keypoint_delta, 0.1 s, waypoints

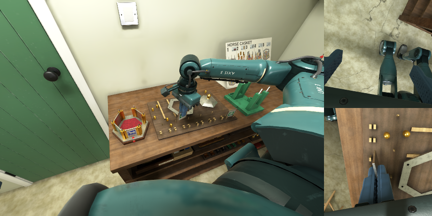R 91 372 362, 1 100 0, -53 1 85, 2. L -364 252 27, -1 100 0, 87 1 49, 110. Base. Head -29 43. Camera 484, 0 69 73, 100 0 0

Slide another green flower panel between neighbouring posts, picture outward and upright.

R467487498500500505500500494 L499499499502500500502501500 B500500500 E505500
